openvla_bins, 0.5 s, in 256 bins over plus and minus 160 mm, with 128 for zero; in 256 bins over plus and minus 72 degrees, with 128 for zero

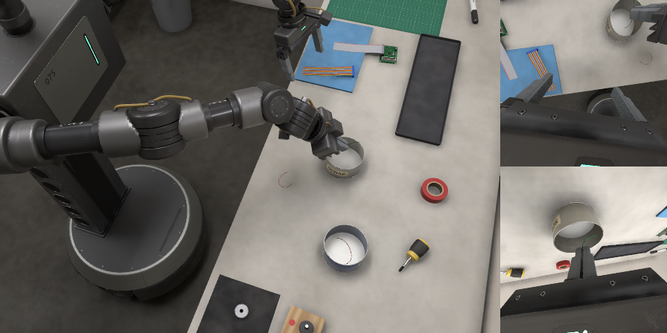R 229 -53 1184, 63 26 73, -11 -91 41, 2. L 139 -267 1212, 29 63 72, -64 68 -34, 110. Camera 1088, -6 -51 -86

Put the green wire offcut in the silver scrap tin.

134 137 141 116 122 115 12 128 128 128 128 128 128 255
